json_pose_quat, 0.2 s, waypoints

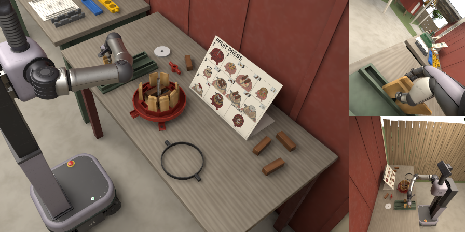R 437 138 101, 0 0 -100, 1 100 0, 25, tips 12 20 105, 20 58 105, 5 58 105, -8 34 55. Base. Camera -82 -1151 1245, 38 52 -77, 81 -59 0
{"arm": {"position": [0.437, 0.138, 0.101], "rotation": [0.001, -0.003, -1.000, 0.000], "gripper": 0.025, "thumb": [0.012, 0.020, 0.105], "index": [0.020, 0.058, 0.105], "middle": [0.005, 0.058, 0.105], "ring": [-0.008, 0.034, 0.055]}, "base": [0.000, 0.000, 0.000]}

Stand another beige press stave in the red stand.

{"arm": {"gripper": 0.016, "thumb": [0.012, 0.024, 0.104], "index": [0.020, 0.055, 0.105], "middle": [0.005, 0.053, 0.105]}}
